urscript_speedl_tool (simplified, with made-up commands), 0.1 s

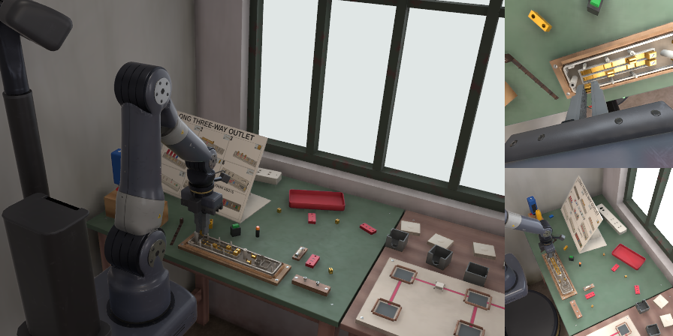R -120 813 1226, 0 100 0, 87 0 -49, 10. Base. Camera 882, 1 45 89, 100 -3 0

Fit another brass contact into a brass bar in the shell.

speedl(in_tool([0.001, -0.004, 0.053, 0.00, 0.00, 0.00]), a=5)
rq_move(255)
set_base([0.000, 0.000, 0.00])
